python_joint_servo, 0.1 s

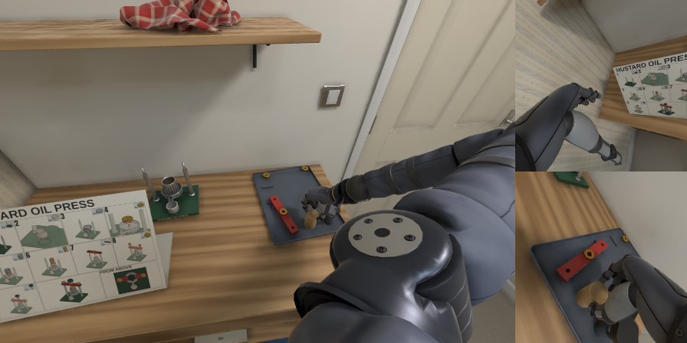R joints 57 112 -108 115 25 -7 62, 283 -531 69, 0 0 -100, 100 -8 0, 22, tips 15 20 124, 15 72 125, 6 43 74, -10 40 65, -21 39 59. L joints 89 51 -56 105 68 -98 45, 556 253 428, 0 0 -100, -100 0 0, 96, tips 15 12 123, 21 -106 124, 4 -106 125, -13 -107 122, -28 -104 102. Torso joints 798. Base. Head -47 41. Camera 108 -62 668, 51 -55 -66, -73 -68 0
right.servo_j([1.003, 1.959, -1.892, 2.003, 0.434, -0.128, 1.086])
right.gripper.move(0.022)
right.move_thumb(0.015, 0.020, 0.124)
right.move_index(0.015, 0.072, 0.125)
right.move_middle(0.006, 0.043, 0.074)
right.move_ring(-0.010, 0.040, 0.065)
right.move_little(-0.021, 0.039, 0.059)
left.servo_j([1.547, 0.896, -0.969, 1.831, 1.195, -1.714, 0.785])
left.gripper.move(0.096)
left.move_thumb(0.015, 0.012, 0.123)
left.move_index(0.021, -0.106, 0.124)
left.move_middle(0.004, -0.106, 0.125)
left.move_ring(-0.013, -0.107, 0.122)
left.move_little(-0.028, -0.104, 0.102)
torso.move(0.798)
base.move(0.000, 0.000, 0.000)
head.move(-0.821, 0.716)

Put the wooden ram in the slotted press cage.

right.servo_j([0.967, 1.968, -1.853, 2.016, 0.449, -0.129, 1.082])
right.gripper.move(0.007)
right.move_thumb(0.016, 0.032, 0.123)
right.move_index(0.016, 0.061, 0.124)
right.move_middle(0.006, 0.043, 0.071)
right.move_ring(-0.010, 0.040, 0.063)
right.move_little(-0.021, 0.039, 0.056)
left.servo_j([1.546, 0.897, -0.968, 1.832, 1.195, -1.713, 0.784])
head.move(-0.819, 0.715)
